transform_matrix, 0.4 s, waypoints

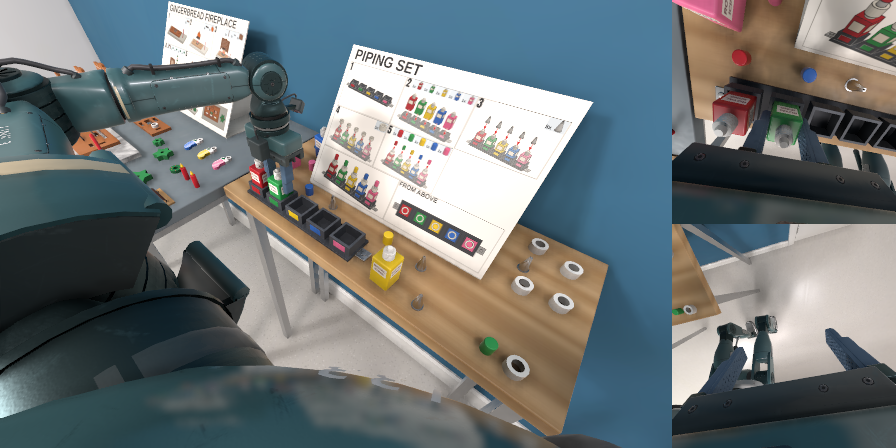R 287 -326 242, 0 0 -100, 0 -100 0, 110. L 376 467 56, -2 0 -100, 1 -100 0, 37. Base. Camera 89 54 433, 52 47 -72, 67 -75 0
right matrix: 1.000 0.001 0.004 0.287 0.001 -1.000 0.000 -0.326 0.004 0.000 -1.000 0.242; gripper: 0.110
left matrix: 1.000 0.010 -0.016 0.376 0.010 -1.000 -0.001 0.467 -0.016 0.001 -1.000 0.056; gripper: 0.037
base: 0.000 0.000 0.000

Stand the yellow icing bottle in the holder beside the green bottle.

left matrix: 1.000 0.010 -0.018 0.376 0.010 -1.000 -0.001 0.467 -0.018 0.001 -1.000 0.060; gripper: 0.051
